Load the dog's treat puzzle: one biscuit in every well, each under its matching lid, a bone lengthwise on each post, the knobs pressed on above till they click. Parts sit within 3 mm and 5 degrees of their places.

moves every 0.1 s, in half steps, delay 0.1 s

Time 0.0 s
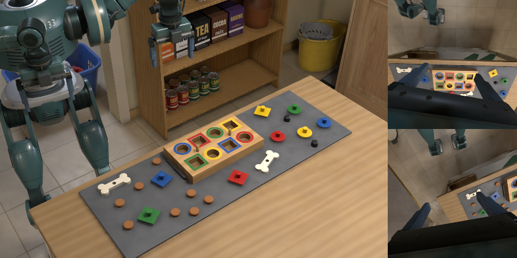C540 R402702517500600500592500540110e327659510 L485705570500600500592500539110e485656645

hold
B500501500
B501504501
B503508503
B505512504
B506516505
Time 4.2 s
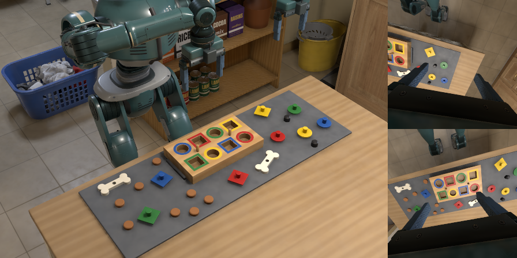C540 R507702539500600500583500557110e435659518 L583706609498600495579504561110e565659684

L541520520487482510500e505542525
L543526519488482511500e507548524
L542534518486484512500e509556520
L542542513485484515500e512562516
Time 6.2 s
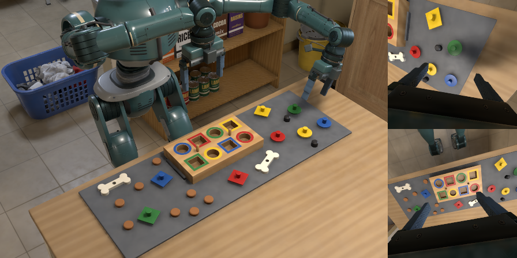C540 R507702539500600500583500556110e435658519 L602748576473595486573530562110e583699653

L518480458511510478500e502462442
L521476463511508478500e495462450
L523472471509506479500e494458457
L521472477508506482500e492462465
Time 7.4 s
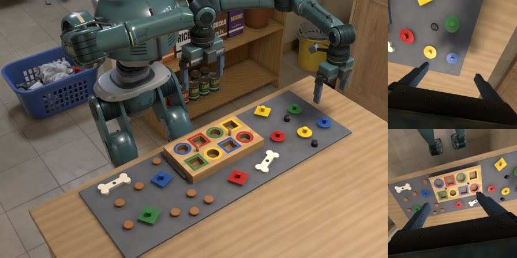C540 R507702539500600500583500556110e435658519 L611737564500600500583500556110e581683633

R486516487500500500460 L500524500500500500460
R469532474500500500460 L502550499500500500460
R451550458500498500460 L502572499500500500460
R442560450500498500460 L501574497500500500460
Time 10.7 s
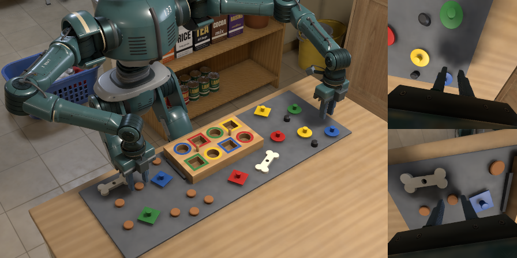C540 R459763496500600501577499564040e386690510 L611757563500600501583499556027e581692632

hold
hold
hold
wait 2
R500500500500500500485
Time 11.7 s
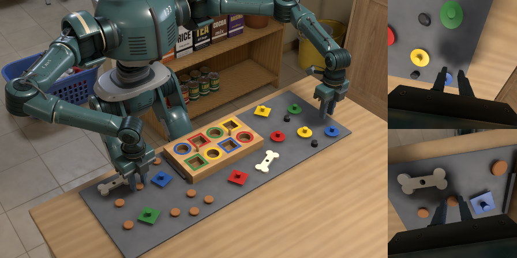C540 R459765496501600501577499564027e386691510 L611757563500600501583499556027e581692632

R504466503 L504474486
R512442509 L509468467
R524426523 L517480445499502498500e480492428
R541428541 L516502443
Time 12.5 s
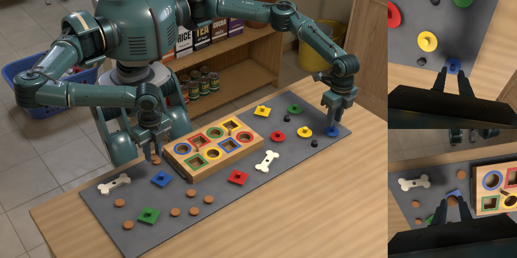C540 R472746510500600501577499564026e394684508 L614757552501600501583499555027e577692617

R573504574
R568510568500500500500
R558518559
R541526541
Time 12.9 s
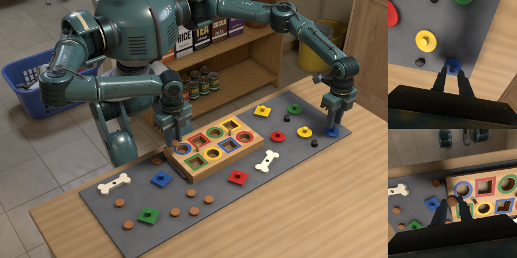C540 R486747525500600501577500564026e411682507 L614758552501600501583499555027e577693616

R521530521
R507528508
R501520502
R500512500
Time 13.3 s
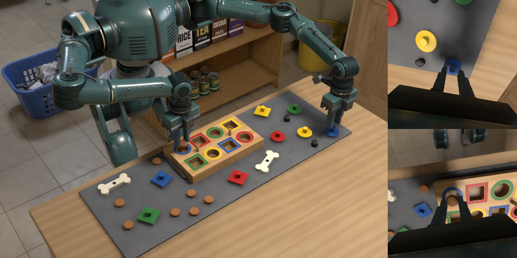C540 R490752529500600501577500564026e419685507 L614758552501600501583499555027e577693617

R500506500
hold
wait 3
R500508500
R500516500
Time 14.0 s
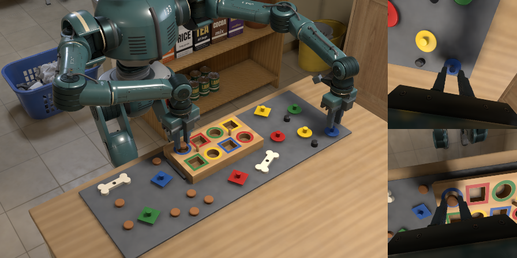C540 R491754529500600501577499564026e419686507 L614758552501600501583499555027e577693617

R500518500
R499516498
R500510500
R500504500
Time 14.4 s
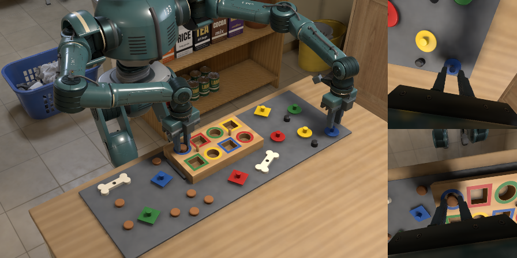C540 R491757529500600501577499564026e419687507 L614758552501600501583499555027e577693617

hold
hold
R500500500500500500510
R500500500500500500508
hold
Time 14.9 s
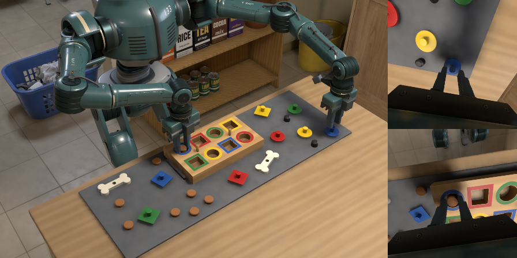C540 R491758529500600501577499564030e419688507 L614758552501600501583499555027e577693617

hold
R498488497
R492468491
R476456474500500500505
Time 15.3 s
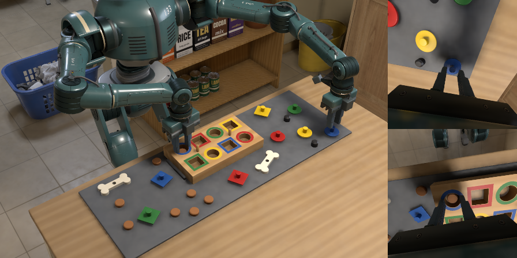C540 R490757529500600501577499564034e419687507 L614758552501600501583499555027e577693617

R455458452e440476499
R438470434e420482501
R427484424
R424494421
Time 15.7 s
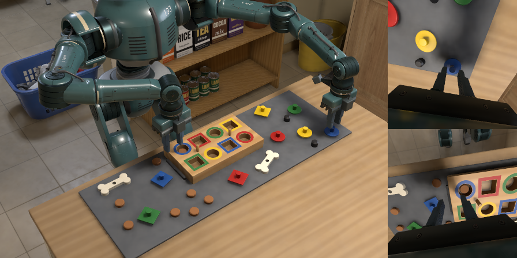C540 R482749520500600501577499564039e408683506 L614758552501600501583499555027e577693617

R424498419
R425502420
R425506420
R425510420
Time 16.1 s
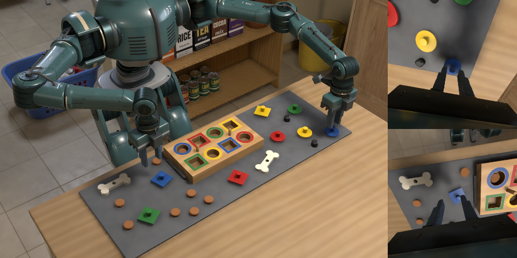C540 R469748505500600501577499564039e392685509 L614758552501600501583499555027e577693617

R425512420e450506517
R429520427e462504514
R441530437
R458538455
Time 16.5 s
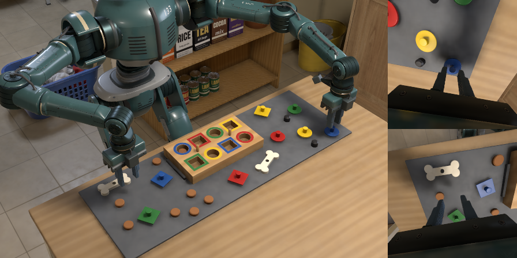C540 R452751487500600501577499564039e381687512 L614758552501600501583499555027e577693617

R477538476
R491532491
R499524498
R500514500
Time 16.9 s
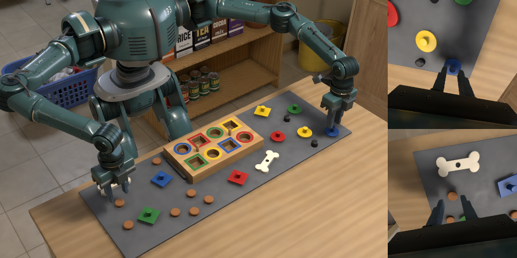C540 R446758480500600501577499564039e379690513 L614758552501600501583499555027e577693617

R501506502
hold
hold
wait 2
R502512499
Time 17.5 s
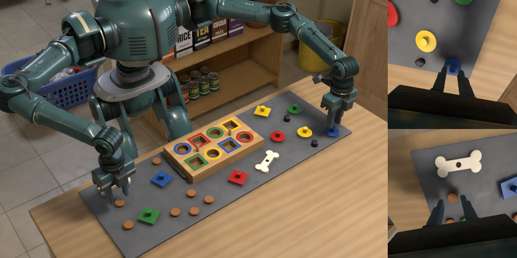C540 R446760480500600501577499564039e379690513 L614758552501600501583499555027e577693617

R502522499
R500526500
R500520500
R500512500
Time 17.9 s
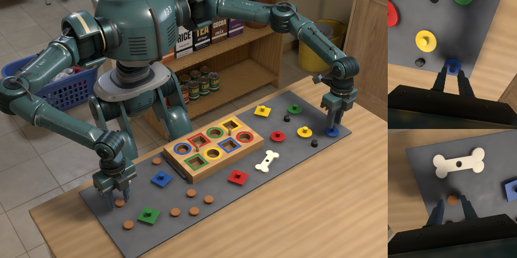C540 R446764480500600501577499564039e380691512 L614758552501600501583499555027e577693617

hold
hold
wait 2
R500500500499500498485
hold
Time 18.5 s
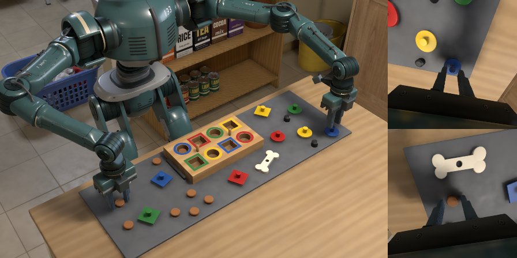C540 R446765480500600501577499564039e380692512 L614758552501600501583499555027e577693617

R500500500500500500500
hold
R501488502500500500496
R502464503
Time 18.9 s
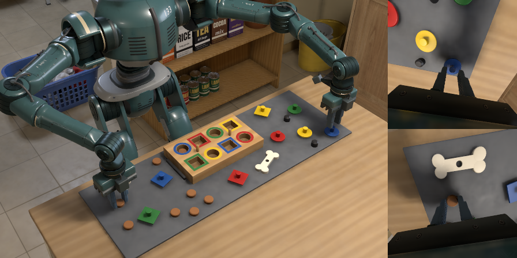C540 R446765480501600500577499564026e380692512 L614758552501600501583499555027e577693617

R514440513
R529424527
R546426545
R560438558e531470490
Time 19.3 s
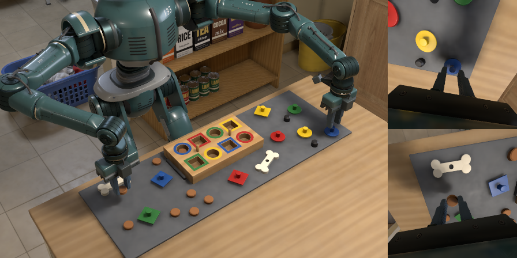C540 R450752484501600500577499564026e379689513 L614758552501600501583499555027e577693617

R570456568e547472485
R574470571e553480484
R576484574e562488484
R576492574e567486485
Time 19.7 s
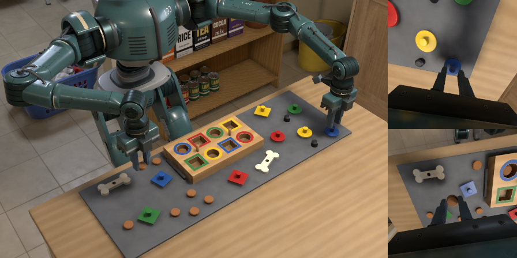C540 R464744498500600500577500564026e388684510 L614758552501600501583499555027e577693617

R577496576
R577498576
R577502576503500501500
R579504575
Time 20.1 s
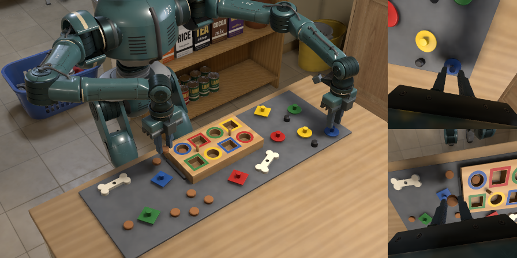C540 R480743514500600500577500564026e403681507 L614758552501600501583499555027e577693617

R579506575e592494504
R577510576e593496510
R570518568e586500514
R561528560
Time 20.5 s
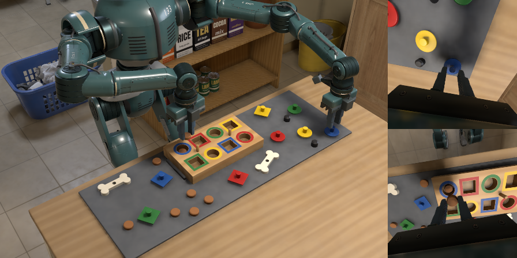C540 R496745530500600501577500564026e422680508 L614758552501600501583499555027e577693617

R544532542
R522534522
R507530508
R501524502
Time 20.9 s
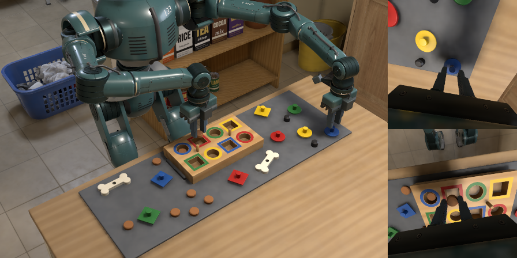C540 R504752538500600501577500564026e434683510 L614758552501600501583499555027e577693617

R502514499
hold
hold
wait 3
R498508501
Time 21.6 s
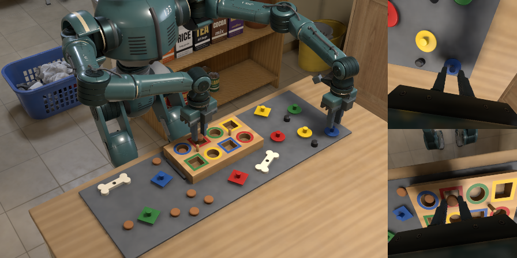C540 R504754538500600501577499564026e434685510 L614758552501600501583499555027e577693617

R498514501
R498518501
R500516500
hold
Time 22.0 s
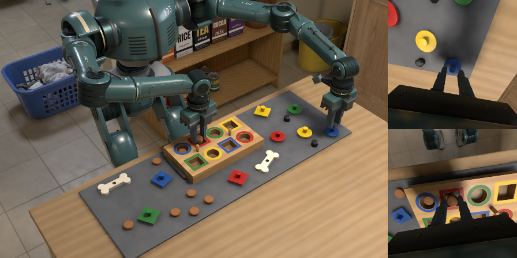C540 R504757538500600501577499564026e435686510 L614758552501600501583499555027e577693617

hold
R500500500
hold
R500500500500500500510
R500500500500500500508
hold
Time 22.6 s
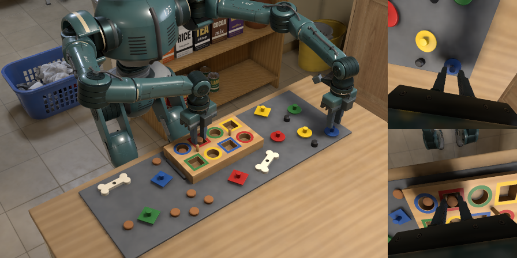C540 R504758538500600501577499564030e435687510 L614758552501600501583499555027e577693617

hold
R500496500
R495480498500496500500
R484462493500490500505
R461456480500480500500
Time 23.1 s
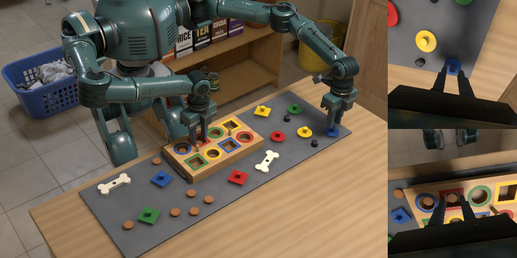C540 R503756538500600501576499565034e434686510 L614758552501600501583499555027e577693617

R438462471500470500500
R418476464500464500500
R409490460500460500500
R405504457500460500500e394498495
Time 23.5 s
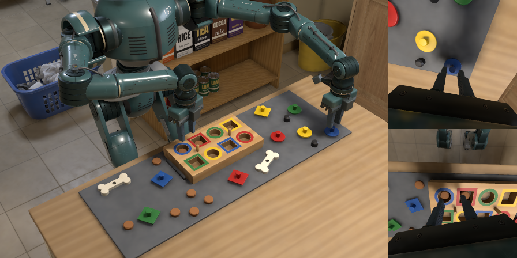C540 R492748533500600501562499578039e421683507 L614758552501600501583499555027e577693617

R410516459500462500500e400504501
R429530467498470501500
R449544478498478501500
R474544490500488500500
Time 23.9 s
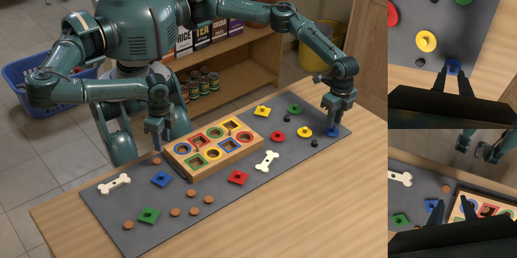C540 R474751524501600501540499592039e401684507 L614758552501600501583499555027e577693617

R489536497
R499524498
R502518499
hold
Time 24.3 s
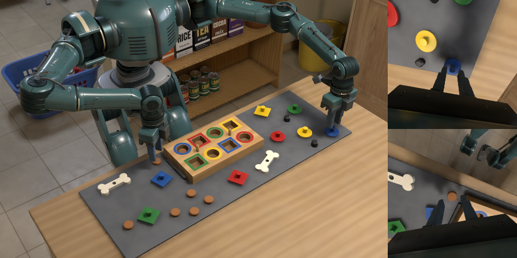C540 R470758523501600501535499594039e397688507 L614758552501600501583499555027e577693617

hold
hold
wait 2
R500512500
R498524501
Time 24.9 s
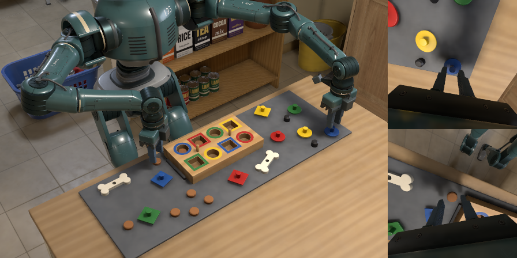C540 R471760523501600501535499594039e398689507 L614758552501600501583499555027e577693617

R498528501
R500520500498498501500
R500510500
R500504500500500500500
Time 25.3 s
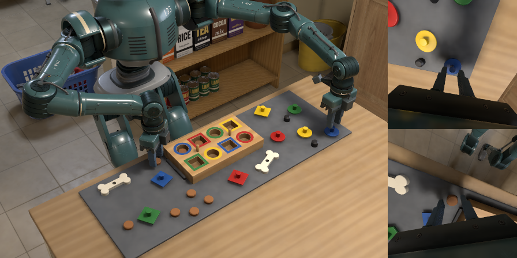C540 R470765523500600500534499594039e399691507 L614758552501600501583499555027e577693617

hold
hold
hold
R500500500500500500485
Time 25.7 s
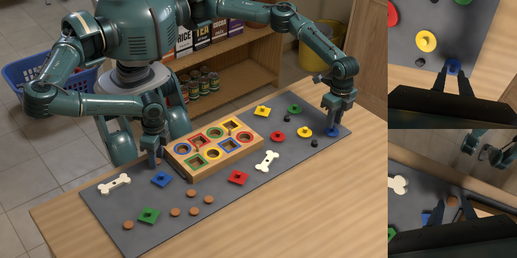C540 R470765523500600500534499594039e399691507 L614758552501600501583499555027e577693617

hold
hold
hold
R500486500
